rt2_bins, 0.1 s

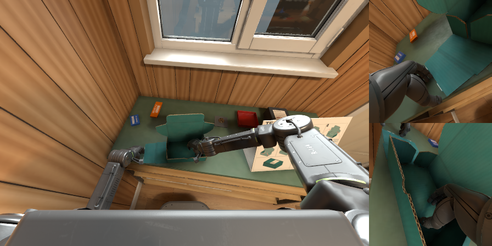R 430 -50 17, -5 -3 -100, 78 62 -6, 39, tips 12 14 104, 18 64 106, 3 66 106, -10 65 102, -23 67 92. L 396 248 14, -10 -4 -99, -99 4 10, 46, tips 12 -10 104, 17 -69 105, 3 -67 104, -10 -69 102, -23 -71 92. Base. Head 0 54. Camera 121 1 720, 59 0 -81, 0 -100 0

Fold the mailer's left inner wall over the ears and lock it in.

0 128 128 128 128 128 128 128 128 128 128 128 128 128 128 128 128 128 128 128 128 128 128 128 127 129 128 128 128 105 128 128 128 128 128 128 128 127 128 128 128 128 128 128 128 128 128 128 128 128
